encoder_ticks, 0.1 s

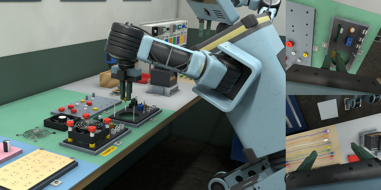R joints 45 126 4 102 128 -96 12, 376 -480 273, 0 0 -100, 0 100 0, 110. L joints 150 44 -112 116 -75 79 -23, 464 194 73, 0 0 -100, -100 1 0, 16. Torso joints 296. Base. Camera -185 1335 470, 43 -86 -28, -89 -46 4
2561,3481,2088,3212,3506,953,2185,110,3751,2546,775,3368,1195,2949,1786,16,296,0,0,2048

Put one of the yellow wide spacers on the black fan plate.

2561,3481,2088,3212,3506,953,2185,110,3723,2545,764,3373,1164,2928,1794,0,296,0,0,2048
